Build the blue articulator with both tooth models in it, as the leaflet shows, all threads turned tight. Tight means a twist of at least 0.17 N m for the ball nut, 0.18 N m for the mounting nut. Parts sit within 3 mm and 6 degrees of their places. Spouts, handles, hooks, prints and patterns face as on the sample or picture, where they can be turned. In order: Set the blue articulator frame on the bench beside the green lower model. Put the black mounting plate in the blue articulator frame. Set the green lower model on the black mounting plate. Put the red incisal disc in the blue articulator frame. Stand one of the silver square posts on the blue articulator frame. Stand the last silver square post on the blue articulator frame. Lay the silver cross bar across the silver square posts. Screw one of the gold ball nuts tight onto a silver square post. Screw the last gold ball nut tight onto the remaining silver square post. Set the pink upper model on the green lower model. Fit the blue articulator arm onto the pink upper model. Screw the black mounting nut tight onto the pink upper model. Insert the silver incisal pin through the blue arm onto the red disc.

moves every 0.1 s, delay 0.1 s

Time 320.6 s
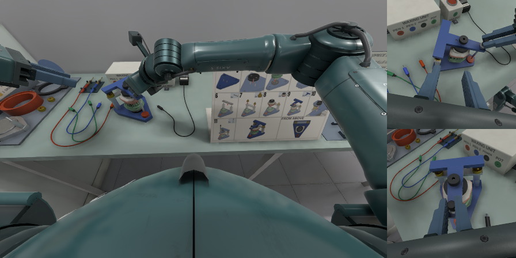C552 R448566345432561541551500586012e560528314 L412551334546570554577499436037e363537238 E500552

hold
hold
R499502500
R499501500499500500516
hold
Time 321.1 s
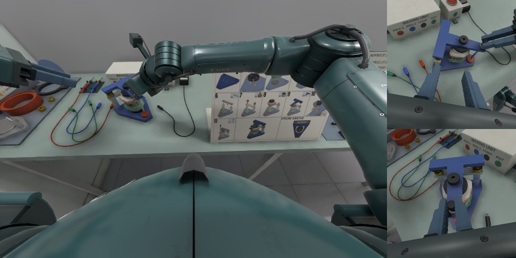C552 R448566345432561541551500586016e560528314 L412551334546570554577499436037e363537238 E500552

hold
R500499500
R500498500
R500495500
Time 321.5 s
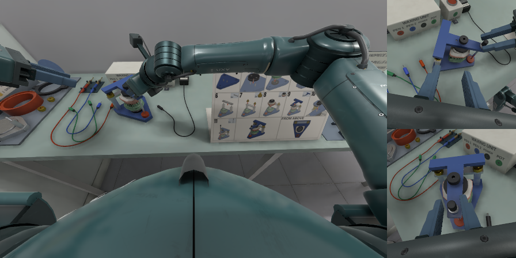C552 R448566345431561540551501586028e560528313 L412551334546570554577499436037e363537238 E500552

R501492500e500491499
R504486498
R508480495
R515475491
